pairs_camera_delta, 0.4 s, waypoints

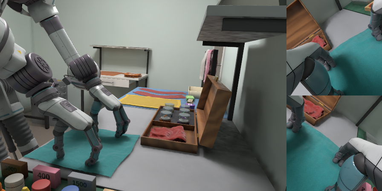R -190 167 562, -7 97 22, 98 11 -16, 72, tips 21 11 153, 30 104 155, 6 104 154. L -135 130 742, -7 98 21, -96 -12 26, 72, tips 21 -12 153, 30 -104 155, 6 -104 154. Camera 1096, 6 -97 -22

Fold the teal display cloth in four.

R: position x=+0 y=+3 z=+1 rotation rx=-0.2 ry=+0.6 rz=-0.5 grip=+1 thumb thumb_x=+0 thumb_y=+0 thumb_z=+0 middle middle_x=+0 middle_y=+0 middle_z=+0 | L: position x=+0 y=+3 z=+1 rotation rx=-0.1 ry=+0.0 rz=+0.0 grip=+1 thumb thumb_x=+0 thumb_y=+1 thumb_z=+0 index index_x=+0 index_y=+0 index_z=+0 middle middle_x=+0 middle_y=+0 middle_z=+0
